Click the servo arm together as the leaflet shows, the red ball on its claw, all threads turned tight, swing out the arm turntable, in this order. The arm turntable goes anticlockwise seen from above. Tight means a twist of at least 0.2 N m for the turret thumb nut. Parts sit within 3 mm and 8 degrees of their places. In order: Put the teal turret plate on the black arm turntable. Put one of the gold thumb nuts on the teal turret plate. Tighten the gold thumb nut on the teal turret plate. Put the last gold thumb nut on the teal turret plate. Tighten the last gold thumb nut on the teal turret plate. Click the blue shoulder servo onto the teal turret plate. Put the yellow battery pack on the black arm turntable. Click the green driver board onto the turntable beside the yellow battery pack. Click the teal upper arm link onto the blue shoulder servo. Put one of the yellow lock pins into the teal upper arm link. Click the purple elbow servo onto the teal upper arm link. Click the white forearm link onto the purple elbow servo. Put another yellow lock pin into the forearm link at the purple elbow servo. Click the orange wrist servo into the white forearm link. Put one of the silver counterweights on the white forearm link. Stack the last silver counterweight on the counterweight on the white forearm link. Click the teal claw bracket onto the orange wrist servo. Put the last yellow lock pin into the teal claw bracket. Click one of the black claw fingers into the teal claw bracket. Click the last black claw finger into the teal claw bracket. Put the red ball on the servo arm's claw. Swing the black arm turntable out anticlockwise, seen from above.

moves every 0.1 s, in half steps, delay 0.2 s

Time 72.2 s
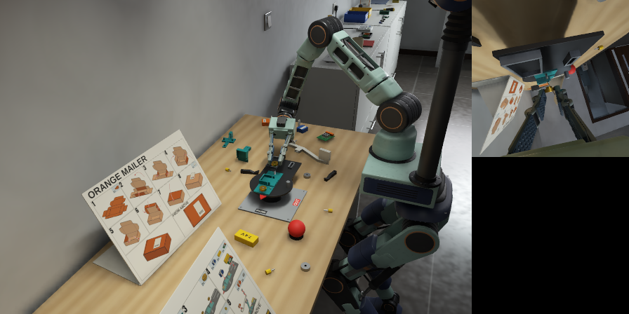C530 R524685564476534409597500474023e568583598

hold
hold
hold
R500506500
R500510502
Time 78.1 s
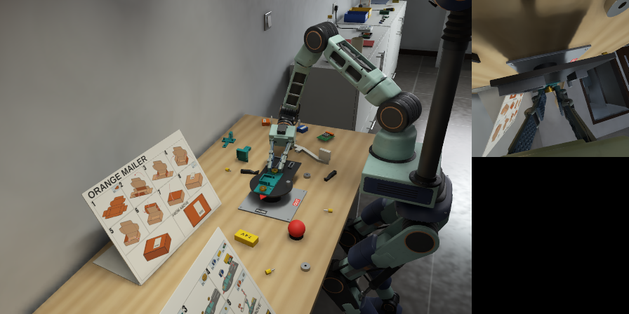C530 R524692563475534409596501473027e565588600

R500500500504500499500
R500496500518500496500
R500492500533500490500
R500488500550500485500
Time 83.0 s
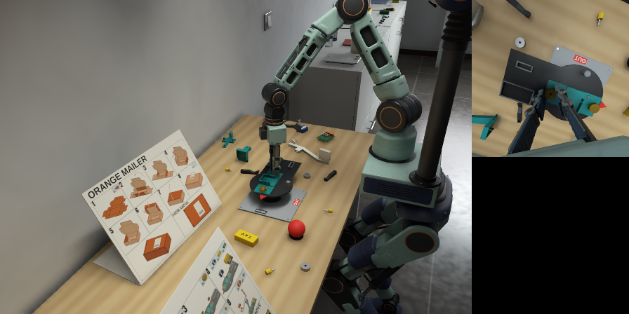C530 R522691559500600500518500402023e582560578

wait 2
R500500498500536500500e503502504
R500500498500576500500
R500500498500598500500
R500500498502610500500
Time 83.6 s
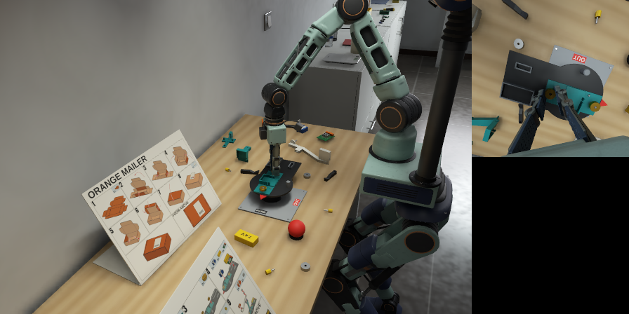C530 R522691559500600500507500400023e582560578

R500500498502614500500
R500500498502616500500
R500500498502618500500
R500500498502618500500
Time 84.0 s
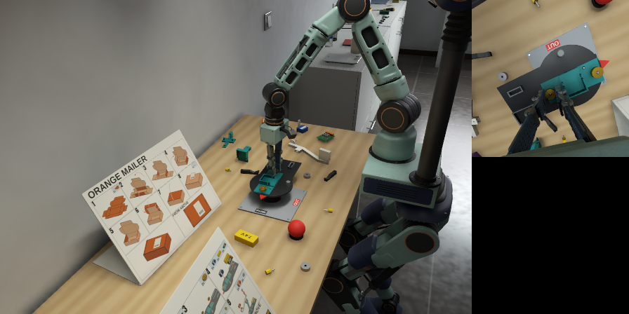C530 R522691559500600500434500425023e582558572

R500500498502616500500
R500498498500614500500
R500498498500614500500
R500498498500616500500
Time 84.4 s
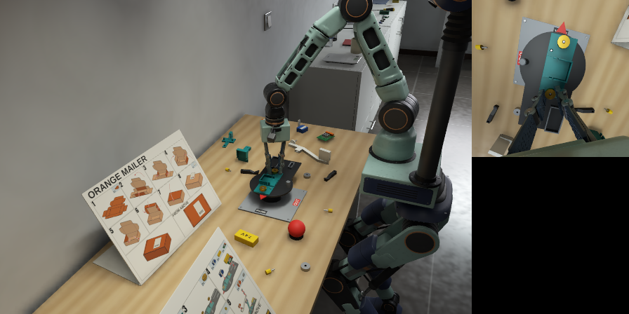C530 R522691559500600500400500505023e581557564

R500498498500616500500
R500498498500618500500
R500498500500616500500
R500498500502616498500
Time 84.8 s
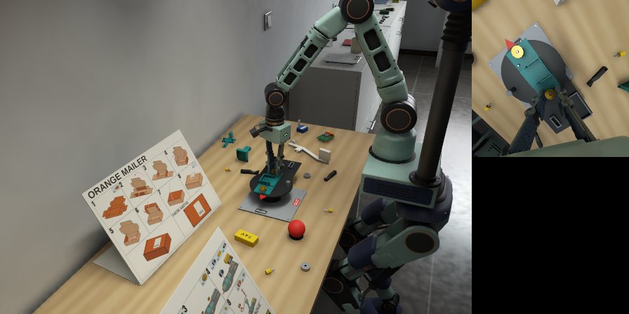C530 R522691559500600500431500572023e581556559

R500498498502616498500
R500498498502616500500
R500498500502616502500
R500498500502618500500
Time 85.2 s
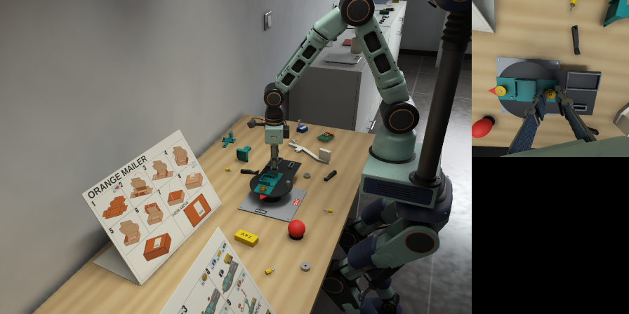C530 R522691559501600500523500597023e580556553

R500498500502616500500
R500498500502616500500
R500498500502616500500
R500498500502616500500e495502466
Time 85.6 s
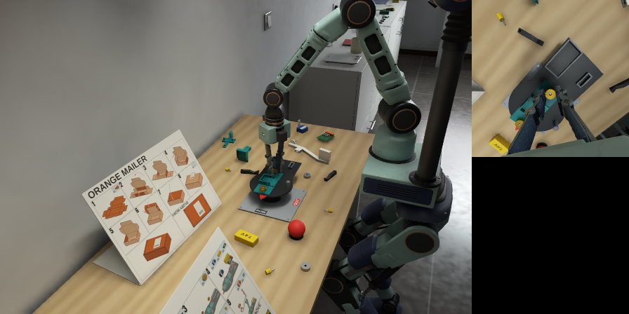C530 R523692559500600500589500545023e579556548

R500498500502616500500
R500498500502616500500
R498498500502614500500
R498498500502616500500
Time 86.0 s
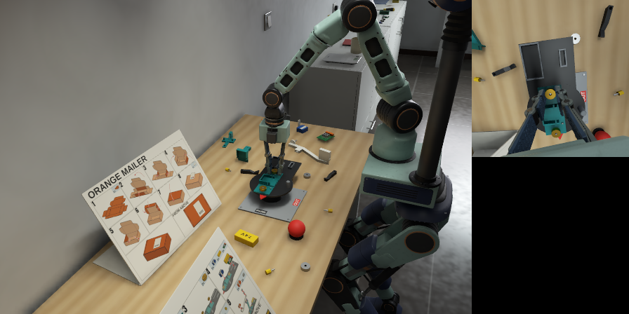C530 R523692559500600500591500459023e578556542

R498498500502614502500
R498496500502614502500
R500496500502606500500
R500496500502586500500e494512454
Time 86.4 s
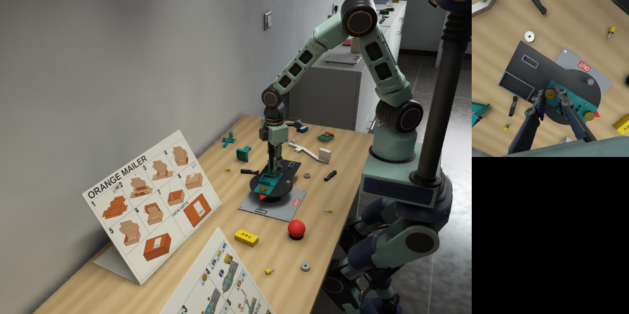C530 R523692559500600500528499404023e577558535

R498496500502550500500
hold
hold
hold
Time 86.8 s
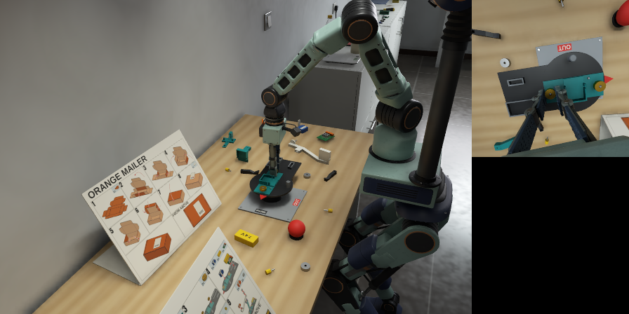C530 R523692559500600500466500406023e576560528

R500496498500500500510
R500496498500500502509
hold
R502502502
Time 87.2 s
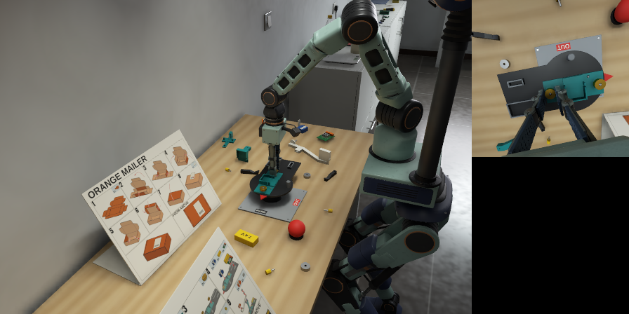C530 R522692559500600500465500406024e576560527

R500498502500480498500
R500494500500446498500
R500488500500414500500
R502486500500396500500
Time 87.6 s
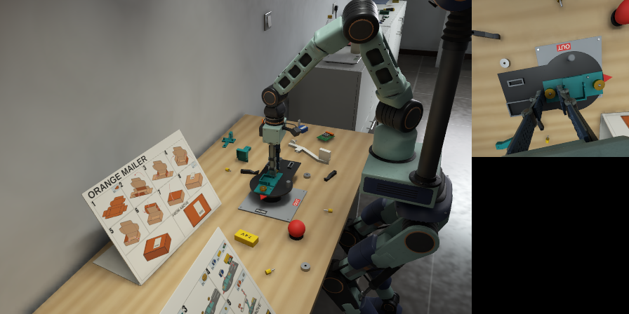C530 R522691559500600500471500404032e576559528

R502488500500388500500
R500494500500386500500
R500498500498384498500
R500500500498384498500
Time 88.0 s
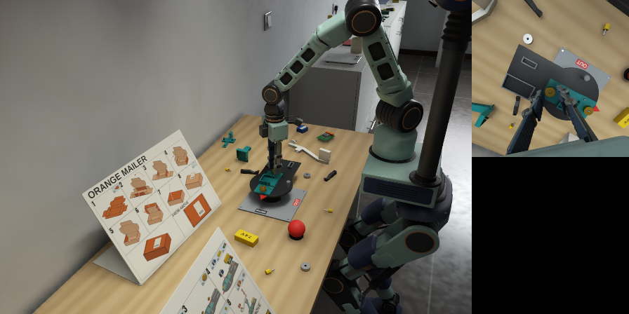C530 R522688559500600500543500410032e580556535

R500500500500386500500
R502500500500386500500
R500500500498386500500
R500500500498384500500
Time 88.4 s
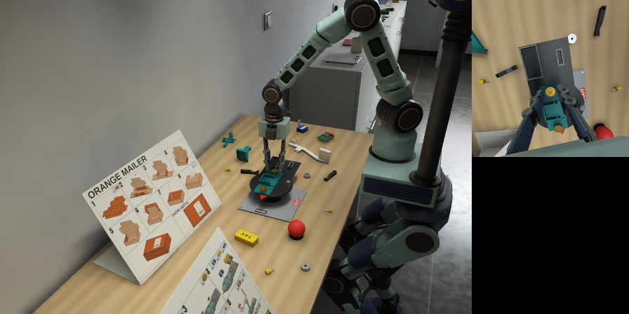C530 R522688559500600500597500475032e581555541

R500500500500386500500
R500500500500386500500
R500500500498386498500
R500500500498384498500
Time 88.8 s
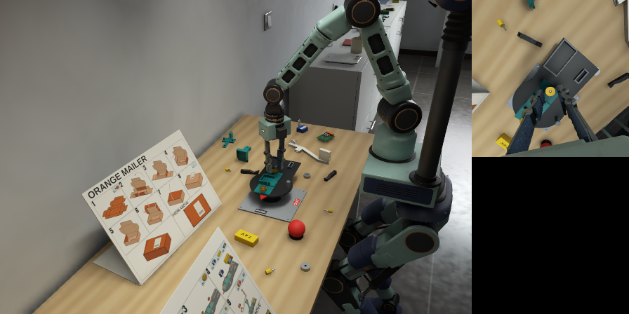C530 R522688559500600500587500549032e582555546

R500500500500384500500
R500500500500386500500
R500500500498386500500
R500500500498386500500e502500516
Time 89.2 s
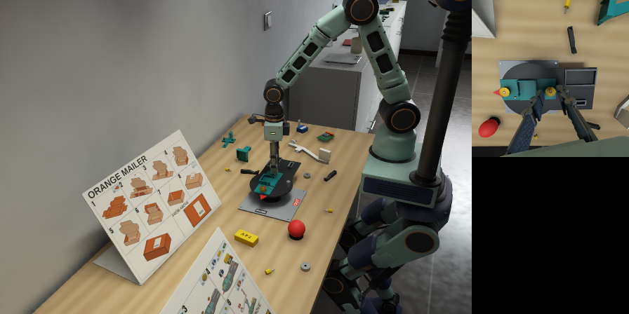C530 R522688559500600500518500598032e582554551

R502500500500386500500
R500500500500384500500
R500500502498386500500
R500500500498384500500
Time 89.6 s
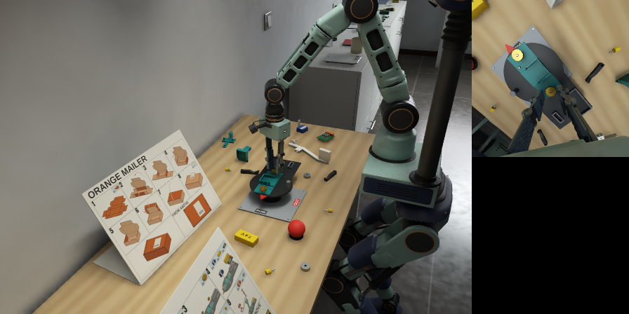C530 R522688559500600500428500569032e583554555

R500502500500386500500
R500502500500386500500
R500500500498386500500
R500500500498384500500
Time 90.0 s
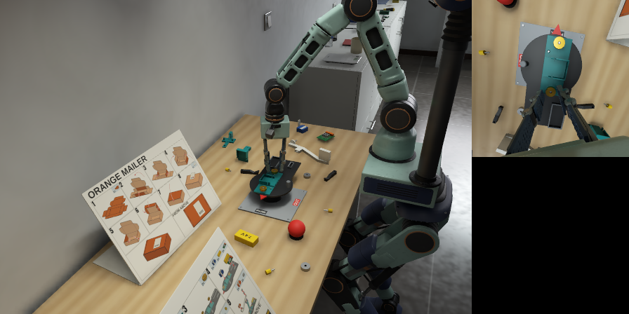C530 R522688559500600500401500489032e583555561

R500504500500384500500
R500510500500386500500
R502514500498392500500
R502516500498402500500e493516541
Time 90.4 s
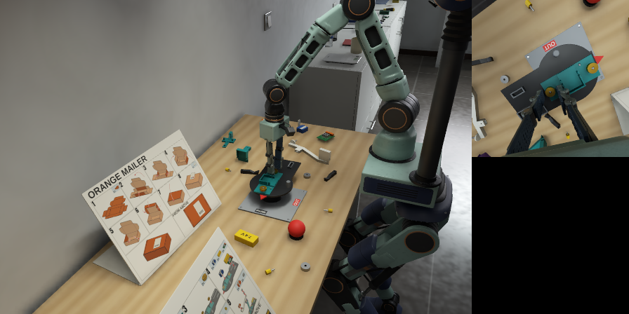C530 R522689559500600500445500417032e583556567

R500512500500430500468e495516541
R498504500500468500500e499510526
hold
hold
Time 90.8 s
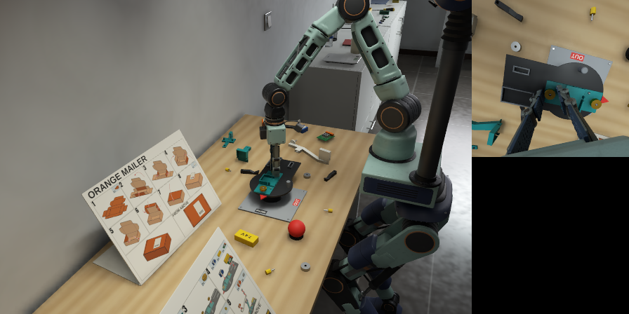C530 R523692559500600500512500401031e582559575

hold
hold
hold
hold
R500498498500536500500e501500504
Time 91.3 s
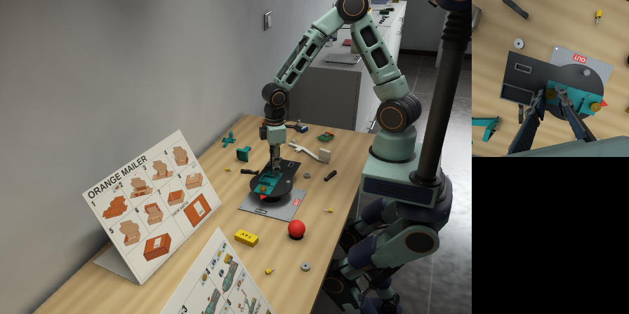C530 R522692559500600500514500401023e582560576

R500500498500574500500
R500500498500598500500
R500500498502612500500
R500500498502616500500
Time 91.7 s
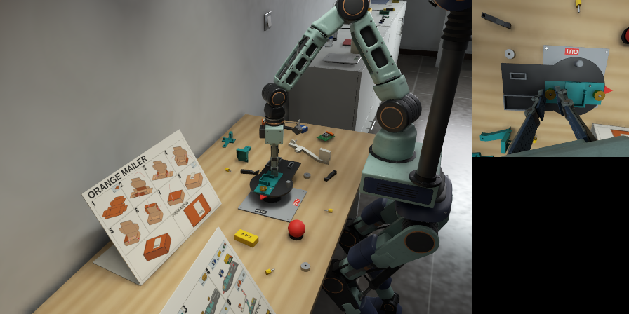C530 R522692559500600500478500402023e582559576

R500500500502616500500
R500498500502616500500
R500498500502616500500
R500498500502616500500
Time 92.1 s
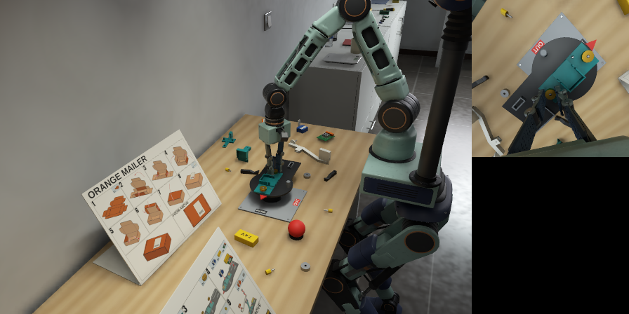C530 R522692559500600500411500454023e581557568

R500498500502618500500
R502498500502616498500
R502498500500616498500
R502498500500614500500
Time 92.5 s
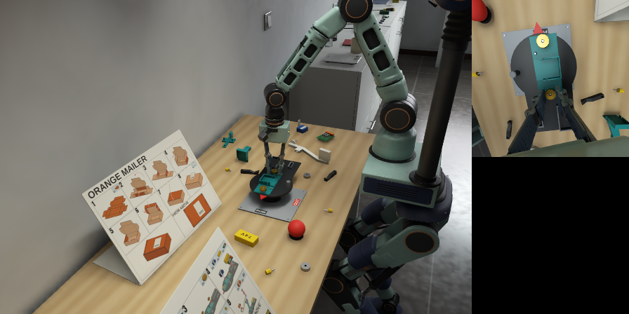C530 R522692559500600500408500540023e581556562

R500498500502616500500
R500498500502618500500
R500498500500616500500
R500498500502616500500
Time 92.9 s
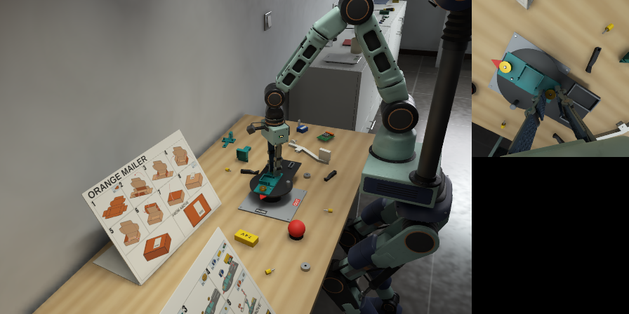C530 R522692559500600500472500596023e580556556

R500498500502616500500
R502498500502616500500
R500498498502616500500
R500498498502616500500
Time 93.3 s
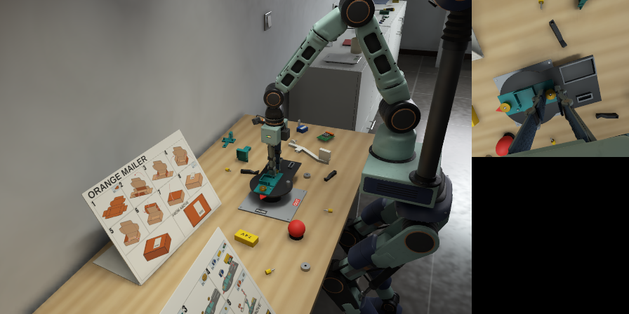C530 R522692559500600500556500583023e579556551

R500498498500616500500e497502466
R500498498500616500500
R500498498502616500500
R500498498502616500500
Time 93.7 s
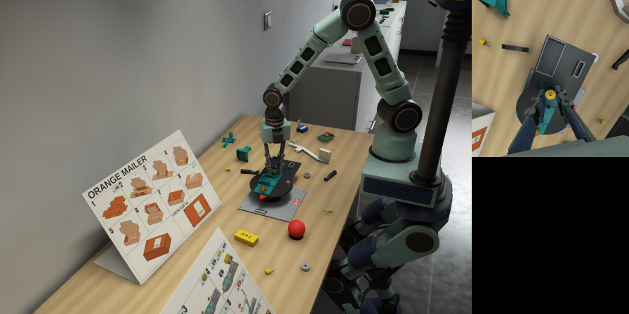C530 R523692559500600499600500510023e578556545

R498498498500616500500
R498498498500616500500
R498498498502616500500
R498496498502614500500
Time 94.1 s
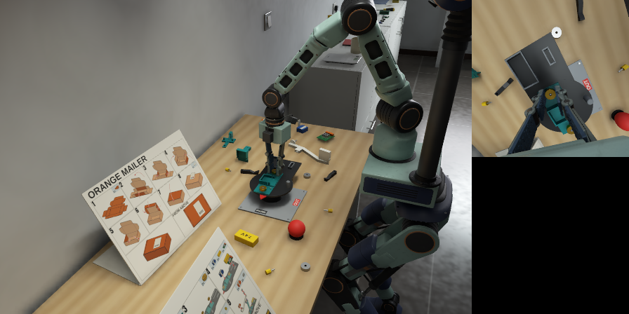C530 R523692559500600500570500429023e577557538

R498496498502614502500
R498496498502604502500
R496496499502588500500e494516454
R496496501502550500500
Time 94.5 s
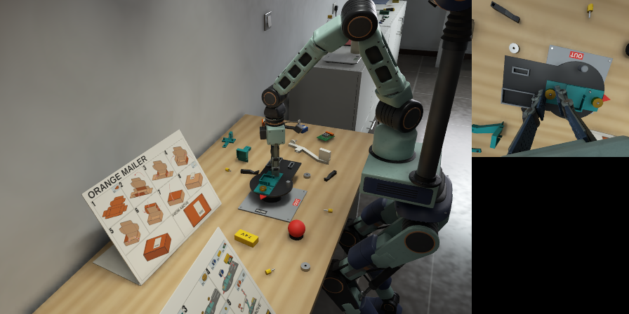C530 R523692559500600500492500400023e576559531

hold
R498496500500502502500
hold
hold
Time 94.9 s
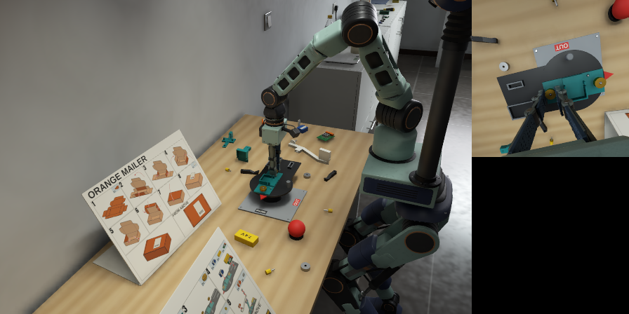C530 R523692559500600500461500408023e575561525

R498496500500500500510
R498496500500500500509
hold
hold
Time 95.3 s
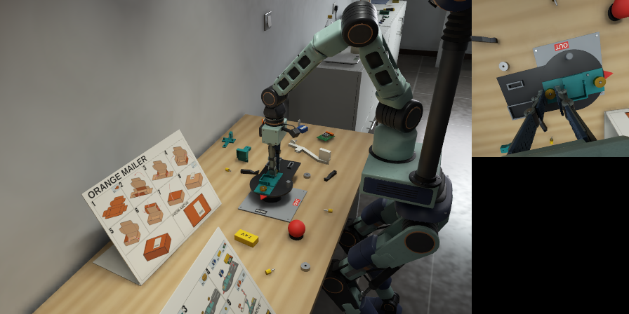C530 R522692559500600500461500408028e575561525

R502500500500494500500
R502496500500462500500
R502490500500428500500
R500486500500404500500
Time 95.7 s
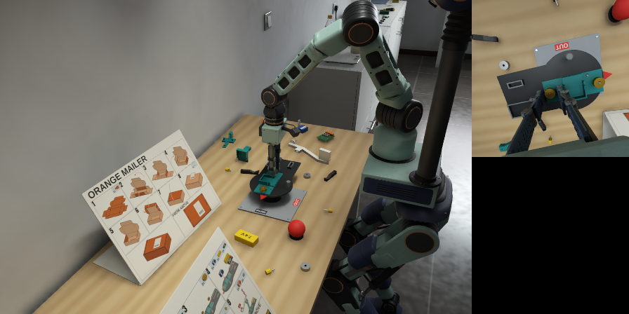C530 R522691559500600500466500406032e576561525

R500486500500392500500
R500490500500386500500
R500496500498384498500
R500500500500384498500
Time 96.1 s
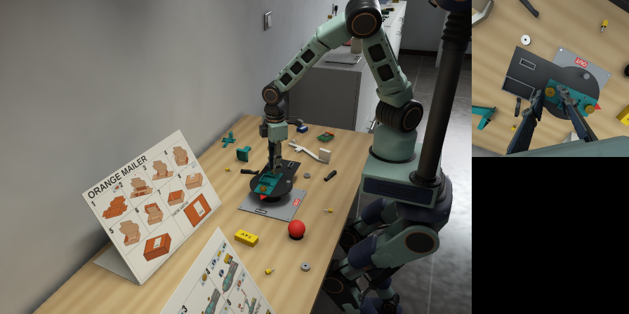C530 R522689559500600500539500408032e579557532

R500500500500386500500
R502500500498384500500
R500500502498384498500
R500500500498386500500
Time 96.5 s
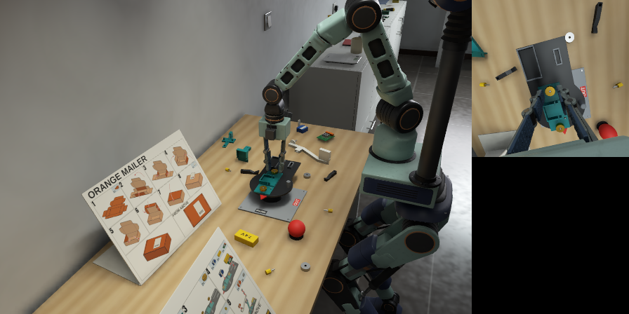C530 R522688559500600500596500471032e580556538

R500500498498384500500
R500500500500386500500
R500500500500384500500
R500500500500384500500e500498516
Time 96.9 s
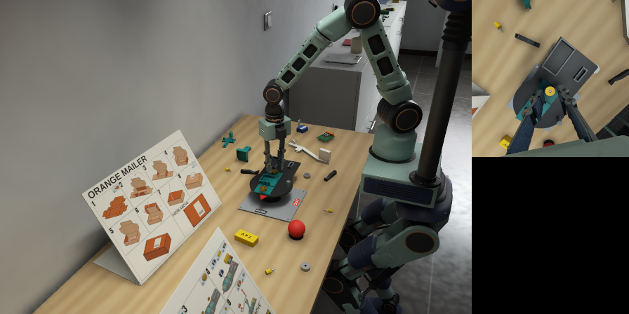C530 R522688559500600500584500555032e581555545

R500500500498386500500
R500502500498386498500
R500500502500384500500
R500500500500384500500
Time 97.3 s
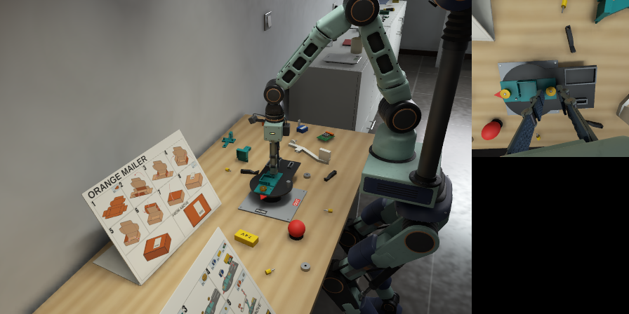C530 R522688559500600500512500599032e582554549

R502500500500384500500
R500500500498384500500
R500500500498384500500
R500500500500386500500
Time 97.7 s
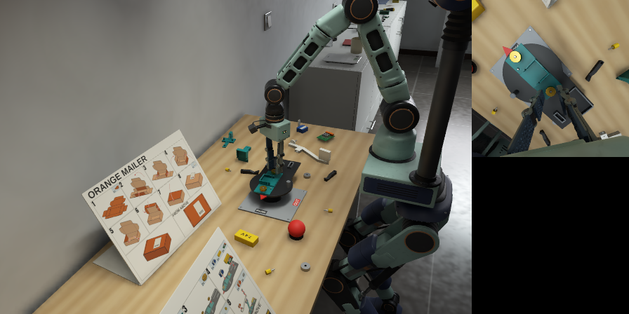C530 R522688559500600500431500572032e582554554

R500500500500384500500
R500500500500386500500
R500500500498384500500e502504518
R500502500498384500500
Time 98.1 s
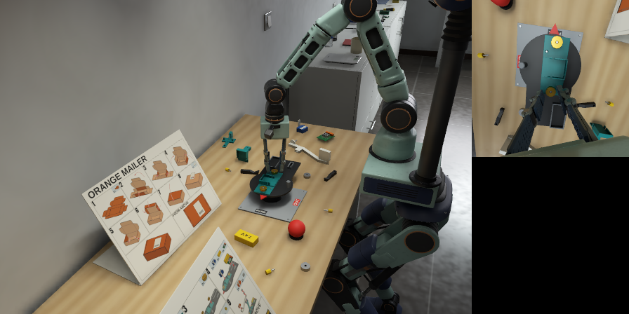C530 R522688559500600500400500494032e583555559

R500502500500384500500
R500508500500386500500
R500514500498386500500
R502516500498398500500
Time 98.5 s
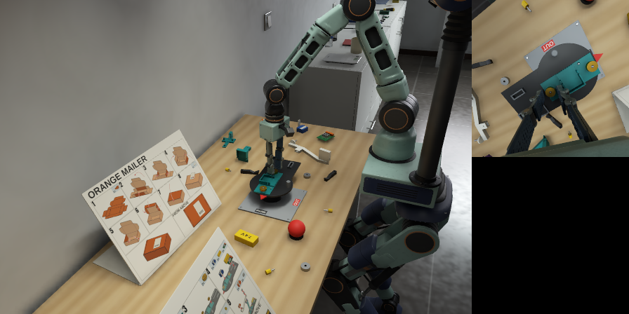C530 R522689559500600500442500419032e583556564

R502512500500414500468e496516547
R500506500500448500500e497514541
hold
hold
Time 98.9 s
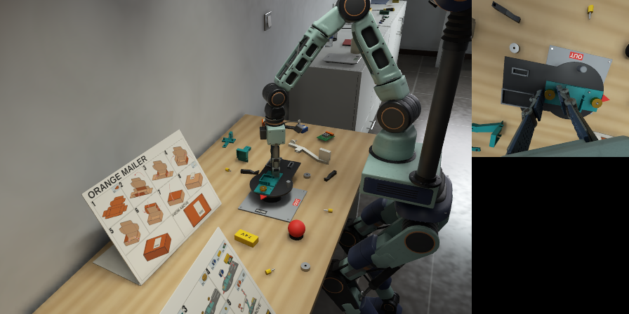C530 R523692559500600500508500400029e582558572

hold
hold
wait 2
R500500498500536500500e501502504
R500500498500576500500
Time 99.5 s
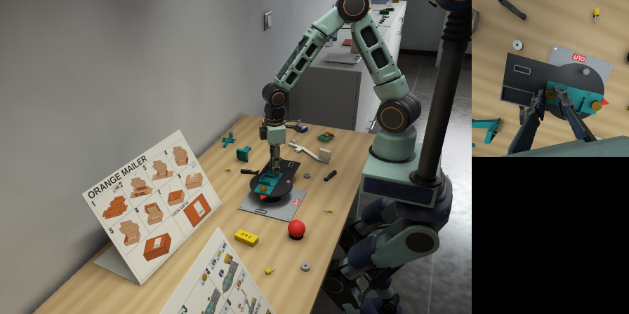C530 R523692559500600500511500401023e582559574

R500500498500600500500
R500500498502612500500
R500500500502616500500
R500500500502616500500
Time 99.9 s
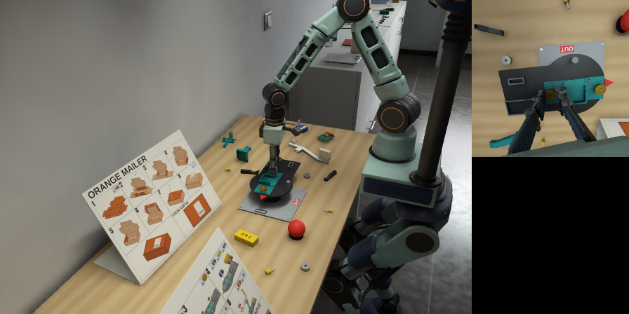C530 R523692559500600500464500407023e582558572

R500500500502616500500
R500500500502616500500
R500500500502616500500
R502500502502618498500
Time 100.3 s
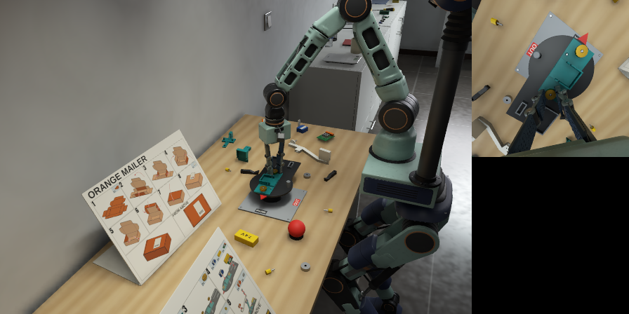C530 R522692559500600499405500468023e581557565

R502500502502618498500
R502500502502616498500
R502500502502616500500
R502500502500616500500
